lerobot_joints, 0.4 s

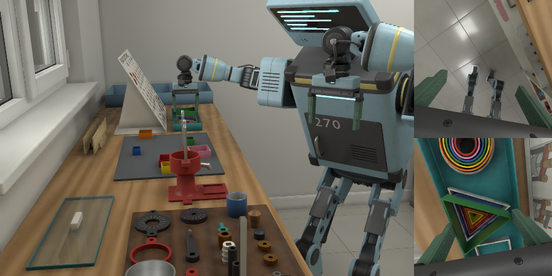R joints -49 48 98 83 81 -104 -95, 41 -769 913, 0 0 -100, 70 -71 0, 89. L joints 145 30 -85 109 115 -98 82, 421 99 1051, 0 0 -100, 0 -100 0, 110. Torso joints 348. Base. Camera 1476 542 1328, -74 -61 -28, -63 77 -2
{"right_j1.pos": -49.2, "right_j2.pos": 47.7, "right_j3.pos": 98.1, "right_j4.pos": 83.3, "right_j5.pos": 81.5, "right_j6.pos": -104.1, "right_j7.pos": -95.4, "right_grip.pos": 81, "left_j1.pos": 144.7, "left_j2.pos": 30.3, "left_j3.pos": -85.3, "left_j4.pos": 109.4, "left_j5.pos": 114.9, "left_j6.pos": -98.3, "left_j7.pos": 81.9, "left_grip.pos": 100, "t1.pos": 347.8, "forward.pos": 0.0, "left.pos": 0.0, "turn_left.pos": 0.0}

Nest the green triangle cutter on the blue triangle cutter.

{"right_j1.pos": -48.3, "right_j2.pos": 47.3, "right_j3.pos": 96.3, "right_j4.pos": 83.5, "right_j5.pos": 81.0, "right_j6.pos": -102.8, "right_j7.pos": -95.4, "right_grip.pos": 77, "left_j1.pos": 144.7, "left_j2.pos": 30.3, "left_j3.pos": -85.3, "left_j4.pos": 109.4, "left_j5.pos": 114.9, "left_j6.pos": -98.3, "left_j7.pos": 81.9, "left_grip.pos": 100, "t1.pos": 347.8, "forward.pos": 0.1, "left.pos": -0.1, "turn_left.pos": 0.0}
